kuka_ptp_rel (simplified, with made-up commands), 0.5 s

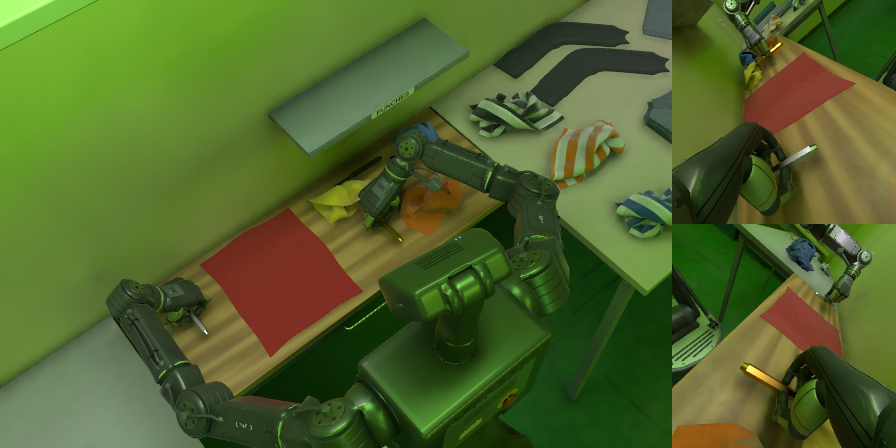R joints 50 46 -52 77 97 -77 -70, 492 -238 828, -2 0 -100, 2 100 0, 3, tips 17 33 107, 18 57 108, 6 45 63, -10 42 56, -22 42 51. L joints 54 27 -32 48 78 -90 -83, 570 245 830, 0 -1 -100, -4 100 -1, 2, tips 18 -34 106, 18 -57 108, 6 -45 62, -10 -43 56, -22 -42 51. Torso joints 415. Base. Camera -325 439 2433, 46 -31 -83, -62 -79 -5

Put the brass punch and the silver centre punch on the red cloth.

R: PTP_REL {A1 -1.02, A2 -0.51, A3 -2.58, A4 9.85, A5 -7.07, A6 10.10, A7 20.07}
R: GRIP(0.0)
L: PTP_REL {A1 -7.39, A2 4.44, A3 2.97, A4 14.00, A5 -1.35, A6 5.45, A7 15.07}
L: GRIP(0.0)
